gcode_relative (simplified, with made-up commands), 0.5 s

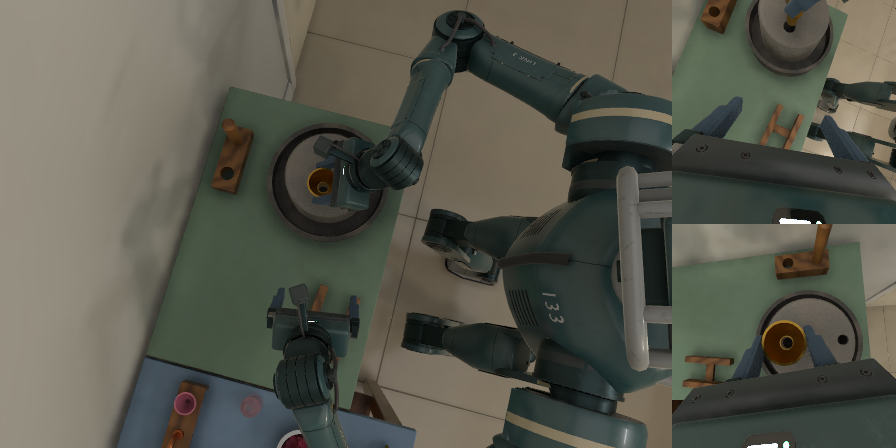R 480 -70 913, 54 8 -84, 15 -99 1, 54. L 433 133 947, 8 -50 -86, -99 -15 0, 110. Base. Camera 404 137 1796, 4 -16 -99, -97 -26 1

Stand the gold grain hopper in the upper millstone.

T1 G91 G1 X1.8 Y3.0 Z-7.3 A0.0 B0.0 C0.0 S44.2
